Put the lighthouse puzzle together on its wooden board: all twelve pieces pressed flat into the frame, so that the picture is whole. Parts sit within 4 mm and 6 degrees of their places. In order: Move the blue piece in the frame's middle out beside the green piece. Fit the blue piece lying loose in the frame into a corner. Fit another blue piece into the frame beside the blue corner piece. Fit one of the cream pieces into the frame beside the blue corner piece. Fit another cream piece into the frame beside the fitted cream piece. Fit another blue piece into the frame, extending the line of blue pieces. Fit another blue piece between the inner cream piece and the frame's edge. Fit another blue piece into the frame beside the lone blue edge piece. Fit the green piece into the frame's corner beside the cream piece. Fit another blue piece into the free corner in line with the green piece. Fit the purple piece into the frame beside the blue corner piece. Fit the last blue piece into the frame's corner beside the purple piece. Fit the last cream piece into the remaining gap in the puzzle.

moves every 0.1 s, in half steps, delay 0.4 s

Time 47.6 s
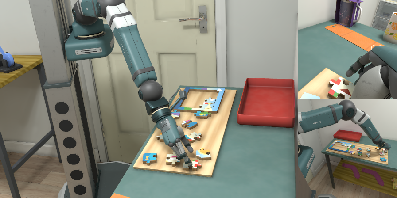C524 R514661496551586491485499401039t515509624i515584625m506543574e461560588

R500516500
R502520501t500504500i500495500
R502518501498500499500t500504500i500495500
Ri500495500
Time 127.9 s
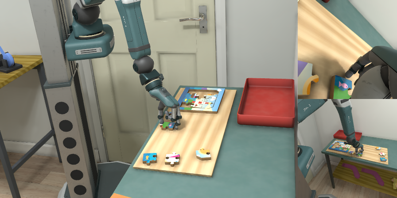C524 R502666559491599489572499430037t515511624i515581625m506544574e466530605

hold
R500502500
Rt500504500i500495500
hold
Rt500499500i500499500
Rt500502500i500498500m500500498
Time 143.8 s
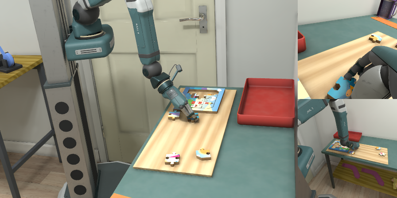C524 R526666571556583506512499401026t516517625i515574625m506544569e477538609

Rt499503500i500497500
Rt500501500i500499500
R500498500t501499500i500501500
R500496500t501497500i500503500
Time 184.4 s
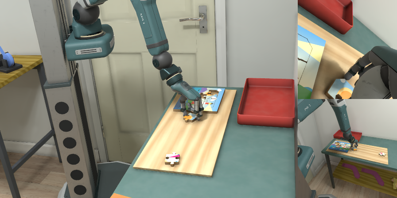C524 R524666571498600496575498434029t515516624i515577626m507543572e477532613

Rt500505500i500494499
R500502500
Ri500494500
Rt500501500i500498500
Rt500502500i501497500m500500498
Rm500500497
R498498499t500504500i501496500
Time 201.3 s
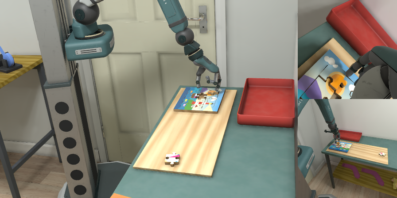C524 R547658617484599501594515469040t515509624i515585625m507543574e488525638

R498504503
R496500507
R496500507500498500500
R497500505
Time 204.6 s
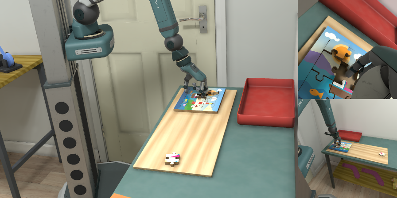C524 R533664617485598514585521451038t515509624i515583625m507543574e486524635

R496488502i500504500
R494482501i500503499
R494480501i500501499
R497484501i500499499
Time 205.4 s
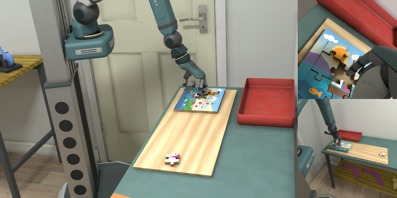C524 R532660618485598514585520451040t515510624i515586625m507543574e484522636

R504500508500498500500
R510502517500496500500
R516506526500492500500
R521508529500492500500
R519506525500492500500
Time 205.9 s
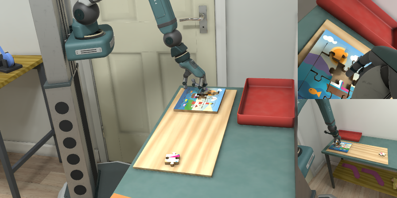C524 R532659618485598514585520451039t515509624i515584625m507543574e483521636

R513506516
R507504507
R506500502
R507498500
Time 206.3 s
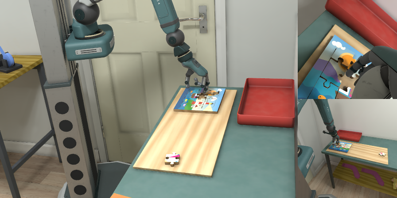C524 R535661623484598513587520455039t515509624i515584625m507543574e485522638

R507500500
R506500499
R506500499
hold
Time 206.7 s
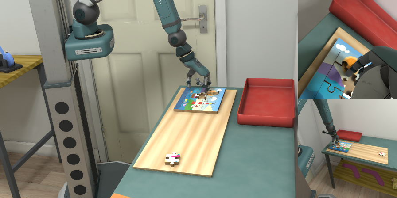C524 R537661624484598513588521456039t515509624i515584625m507543574e486523639

hold
R497496501i500504500
R494492501
R494484501i500504500
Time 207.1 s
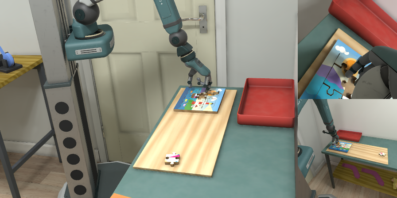C524 R538661624484598513588521456038t515509624i515581625m507543574e487523639

R497482501i500501500
R499488502i500499500
hold
hold
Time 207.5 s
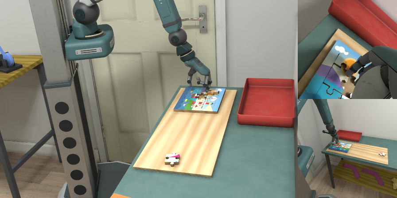C524 R537660624484598513588520456039t515510624i515585625m507543574e486522639

hold
R505500496499500497500
R514500493498500496500
R524500490497500493500
R529502486497500491500
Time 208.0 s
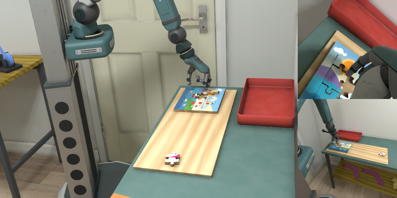C524 R537658624484598513588520456039t515509624i515584625m507543574e485521640

R525506488497500491500
R517510492497500493500
R511510495
R504508498
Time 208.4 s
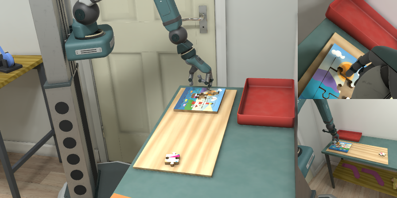C524 R540658623486598512588518456039t515509624i515584625m507543574e485521640

R500506500
R500506500
R502508501
R503508499i500502500
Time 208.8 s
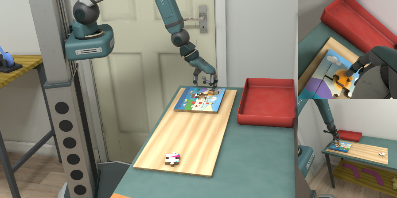C524 R544659621491599510589513456039t515509624i515584625m507543574e487524639

Ri500503501
R502508501i500504501
Ri500505501
Ri500506500
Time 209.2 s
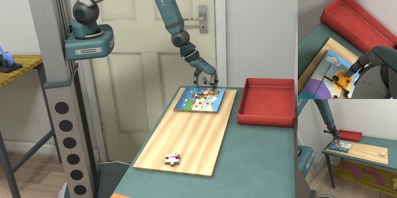C524 R545660621492599510589512456038t515509624i515582625m507543574e487524639

Ri500507500
Ri500508500
Ri500509500
R500504500
R502498497i500510500
R505496486501502503500
R507496478502504501500
R505504479i500497500
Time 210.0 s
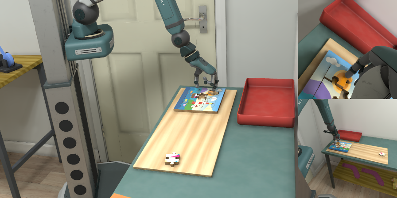C524 R545660621492599510589511456038t515510624i515581625m507543574e488525639

R503512485500502500500i500494500
R501514491500502500500
R502512497
R502506501500500500500
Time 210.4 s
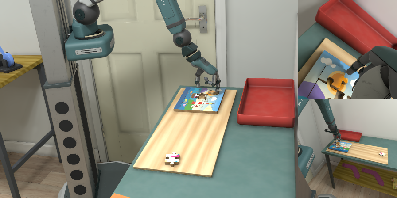C524 R546659618491599510588512455042t515510624i515590625m507543574e487525638

R502502504
R502500504500498500500
R503500507
hold
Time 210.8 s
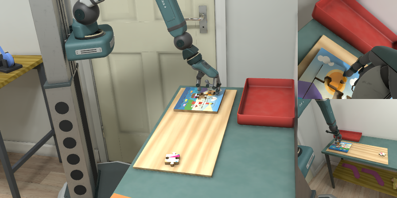C524 R546662616491599510588512453040t515509624i515585625m507543574e488527636

R502500504
hold
hold
R500498500
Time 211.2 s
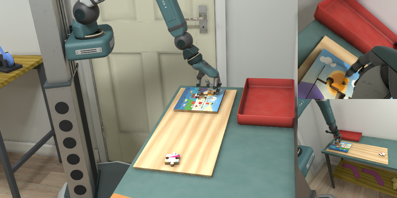C524 R547662617491599510588513454040t515509624i515585625m507543574e489527637

R498496499i501499500
R497492498
R496488495
R498486496
R498488499
hold
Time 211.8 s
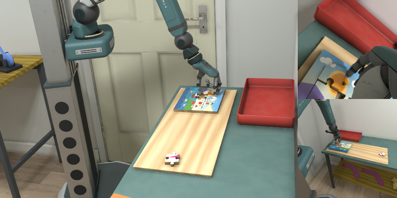C524 R547662617491599510588512454040t515509624i515585625m507543574e489527637

hold
hold
R492500497500502500500
R482500495500504500500
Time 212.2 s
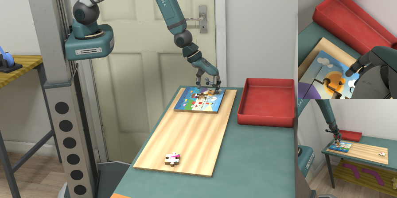C524 R546659617491599510588512454039t515510624i516584625m507543574e487525637

R471502493500504500500
R468506493500504500500
R480512494
R491518496
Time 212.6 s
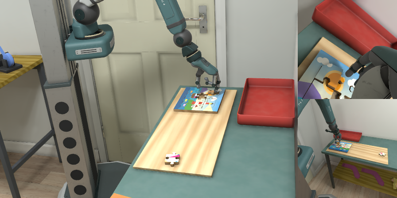C524 R545659616491599510588512453039t515510624i516584625m507543574e487525637

R498516499
R500510500
R500504500
R499502502
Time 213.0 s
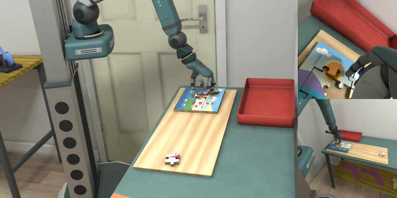C524 R540660615492599510586512451039t515510624i516584625m507543574e486524636

R496502502i499501500
hold
hold
hold
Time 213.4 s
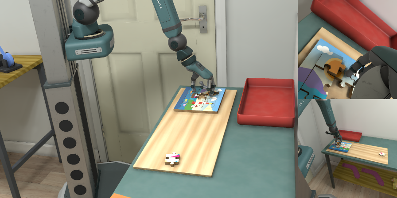C524 R540662615492599510586512451039t515510624i516584625m507543574e487526635

R500494500
R500488500
R500482500i500499500
R500482500
R500488500
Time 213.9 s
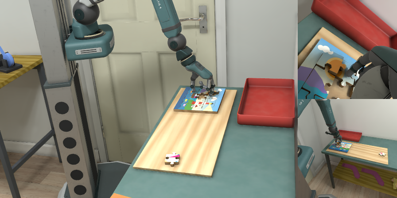C524 R540662615492599510586512451039t515510624i515585625m507543574e487525635

hold
hold
hold
R500502500
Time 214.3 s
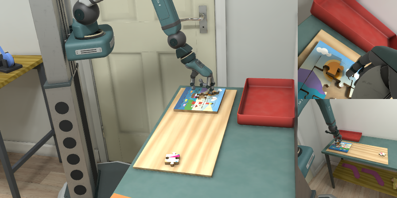C524 R540659616492599510586512451039t515510624i515584625m507543574e485523636

R500508500
R500514500
R500516500
R500514500
R500512500
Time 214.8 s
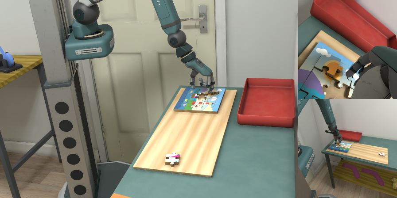C524 R540659616492599510586512451039t515510624i515584625m507543574e485523636

hold
hold
R497502501
R494502501i501501500
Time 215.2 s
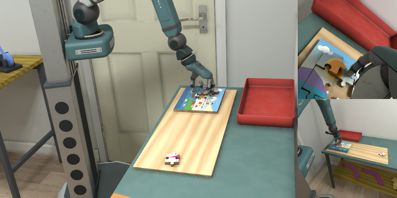C524 R540662616492599510586512451039t515510624i515584625m507543574e486525635

hold
hold
hold
R497502501
R497502498
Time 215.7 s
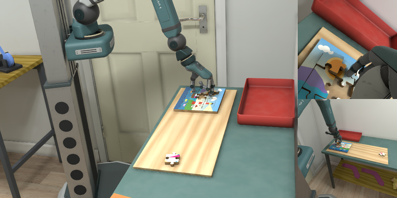C524 R540662616492599510586512451039t515510624i515585625m507543574e487525635

Ri500498500
R497502498502502501500
Ri499498500
Ri499499501
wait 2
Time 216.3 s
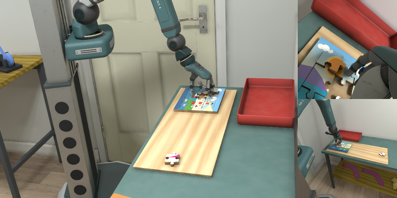C524 R539662615492599510586512451039t515510624i516585625m507543574e487525635

hold
hold
hold
Ri499501499
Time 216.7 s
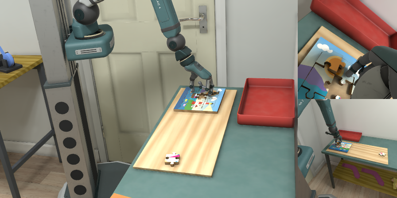C524 R539662615492599511586512450039t515510624i515583626m507543574e486525635

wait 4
Ri500501500
hold
hold
R500496500
R500492500501500503500i501501500
R496486507503498507500
R487486515504498508500
R481492524504496508500i500499500
R480500525503496507500
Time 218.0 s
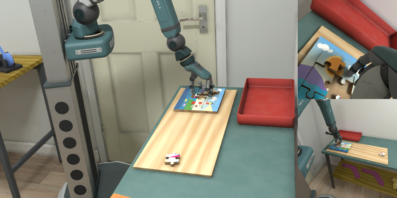C524 R539662615492599511586512450039t515510624i515584625m507543574e486525635

R485510519503496507500
R490518510
R497518505
R502514501
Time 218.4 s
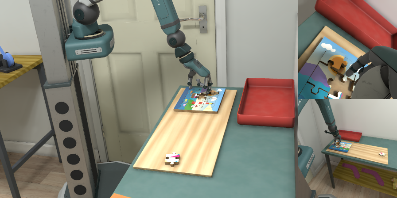C524 R537660618487598513586517452039t515510624i516585625m507543574e485522637

hold
R501504498
R502500497
R502500494500502500500
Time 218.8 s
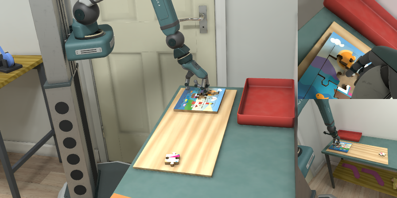C524 R534662621484598513586521454039t515510624i515584625m507543574e486523637

hold
R499500497
R499500497
Ri499501500
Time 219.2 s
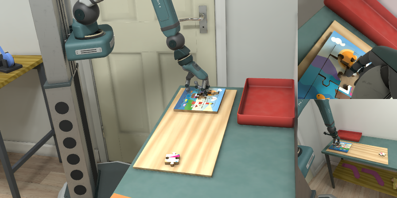C524 R535663620484598513586521454039t515510624i515584625m507543574e487524637

hold
hold
R496500499
R493500500
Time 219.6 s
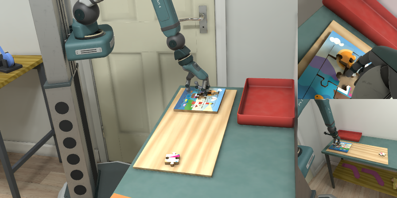C524 R535663620484598514586521453039t515510624i516583625m507543574e487524636

R489500498500502500500
R486500495500504500500
R487500491
R489500488500504500500
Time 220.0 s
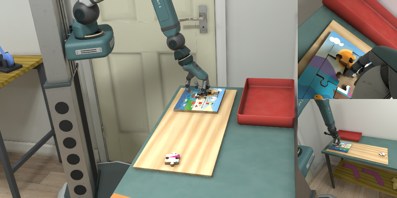C524 R535663620484598514586521453039t515510624i515584625m507543574e486524636

R492500487i498498500
R496500488
hold
R499500487
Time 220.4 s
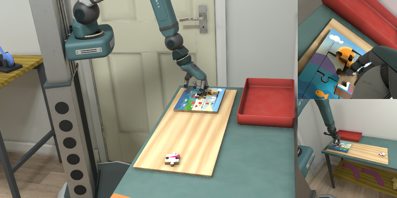C524 R533663620484598514585520452040t515510624i517586625m507543574e486524636

R499500487i496499500
hold
hold
Ri495501500
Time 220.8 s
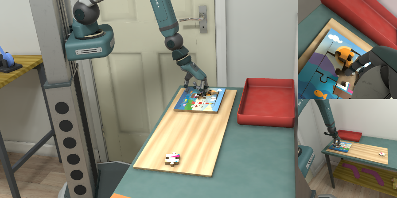C524 R533663619485598514585520452039t515509624i518584626m507543574e486524636

R492498490i495502499
R491496492i494502499
R492486490500502500500i494502499
R497478491i493501499
R508476491500500500500
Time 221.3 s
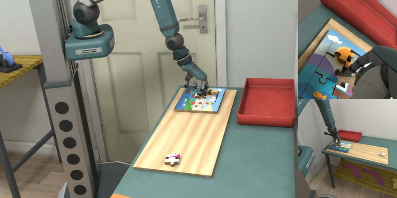C524 R533663619484598514585520452038t515510624i517582626m507543574e486524636

R521484495500498500500
R525490495
R521494497500498500500
Ri501500500
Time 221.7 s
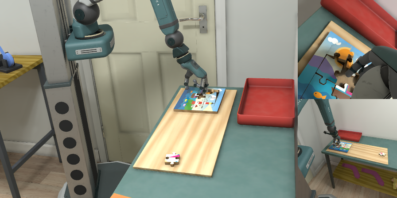C524 R534660620484598514585520452039t515510624i515584626m507543574e485522637

R503500499i502499500
R501500498
Ri502500500
Ri501500500
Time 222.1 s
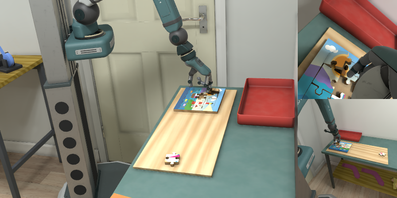C524 R538658619484598513586521454039t515510624i512585625m507543574e485522638

hold
R500496500
R500490500
R501480498
R504470498499500497500
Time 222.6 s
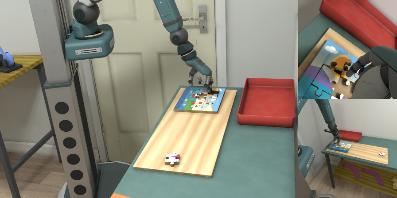C524 R538658619484598513586521454039t515509624i515584625m507543574e485522638

R516472498495494494500
R532486502491488489500
R547498503487484484500
R554506503484482482500
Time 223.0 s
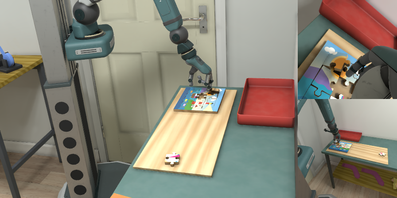C524 R538656619484598513586521454039t515509624i515584625m507543574e484521638

R549512502485484483500
R537520503488488485500
R523522501492492490500
R511520502
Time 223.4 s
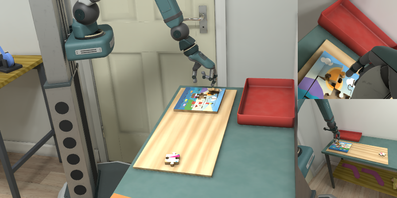C524 R544653619490599507591512459039t515509624i515584625m507543574e484520640

R502514501
hold
hold
R500500500
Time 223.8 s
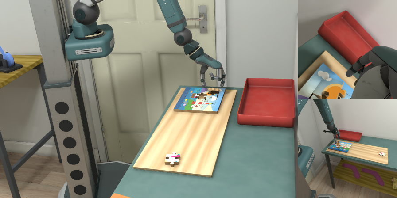C524 R553656619500600497594499467039t515509624i515584625m507543574e488525640

hold
R500506500t500505500i500495500
R500518500
R500522500i500495500
Rt500504500i500495500
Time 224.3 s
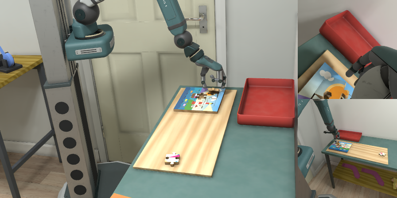C524 R553658619501600497595498468039t515509624i515584625m507543574e489526639

Ri500495500
Rt500503500i500495500
Rt500504500i500495500
Rt500504500i500495500
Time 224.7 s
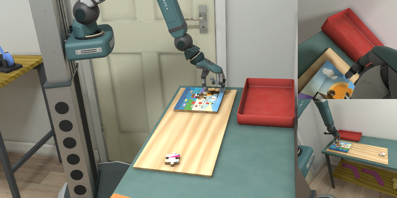C524 R553661619501600497595499468032t515514624i515579625m507543574e491528639

R500498500t500499500i500501500
R500496500t500502500i501497500m500500499
R500490500m500500497
R500484500t500504500i500496500
R500478500i500496499m500500497
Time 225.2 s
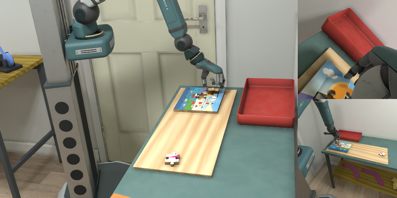C524 R553661619501600497595498468026t515517624i515574625m507543574e491529639

R501476498t500505499m500500498
R500480500i500496499
R500488500m500500499
R500492500t500503501i500498501m499500504
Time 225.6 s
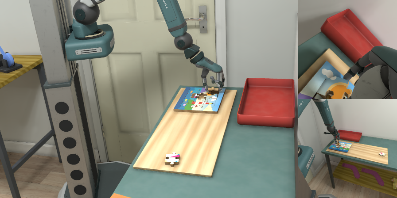C524 R553660619501600497595499468026t515517625i515573626m507543572e490527639

Ri500498501
Rt500503501i500497501
Rt500505500i500495500
Rt500506500i500494500
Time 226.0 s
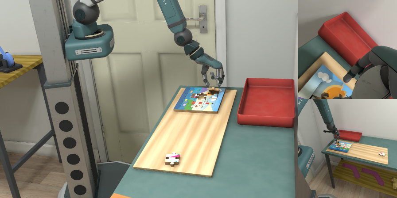C524 R553656619501600497595498468019t515522624i515569625m507543570e488524640

Rt500506500i500494500
Rt499505500i500494500
Rt499505500i500493500
Rt500505500i501493500
